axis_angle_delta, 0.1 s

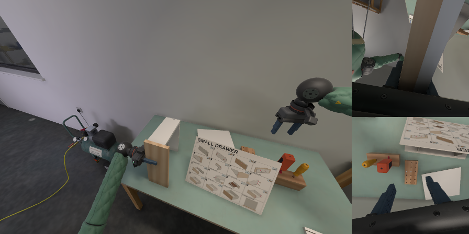R 549 -498 392, 0 0 -100, 8 100 0, 64. L 526 99 204, -35 -94 0, 93 -35 -12, 33. Base. Camera 145 -5 802, 78 0 -62, 0 -100 0

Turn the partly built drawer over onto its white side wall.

right position: 0.5 2.1 2.3; rotation: 0.02 0.02 1.00 3.0
left position: 0.0 0.1 0.0; rotation: 0.94 -0.32 -0.11 0.4; gripper: 0.0
base: 0.0 0.0 0.0
